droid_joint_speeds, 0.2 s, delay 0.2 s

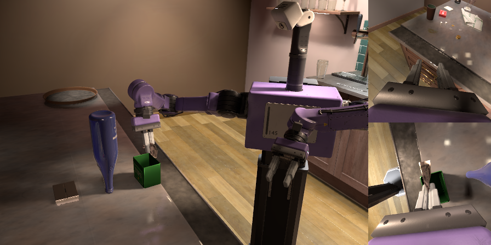R joints 126 110 79 115 56 126 -75, 367 -485 132, 23 21 -95, 64 -77 -2, 5. L joints 117 27 77 120 32 77 65, 514 -37 170, 77 -28 -57, -34 -94 0, 40. Torso joints 746. Camera 1367 -70 663, -89 -25 -37, -28 96 0

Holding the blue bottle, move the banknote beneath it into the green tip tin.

[-0.01, 0.00, 0.01, -0.03, -0.01, 0.01, -0.04, 0.94, 0.00, 0.00, 0.00, 0.00, 0.00, 0.00, 0.00, 0.58, 0.000]
